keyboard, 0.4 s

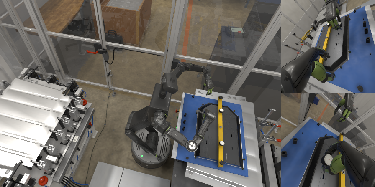R 632 1522 944, -1 100 0, 39 1 92, 34, tips 14 18 124, 24 66 126, 6 68 126, -10 41 56, -22 42 51. L 691 1476 1222, 0 100 1, -37 -1 93, 57, tips 15 -11 124, 24 -83 126, 6 -83 125, -10 -40 66, -21 -39 60. Base. Camera 1865, 2 78 62, 100 -3 0

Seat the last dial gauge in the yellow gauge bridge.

R> d102 f5 s26 x15 ring 0 2 -1 L> x1
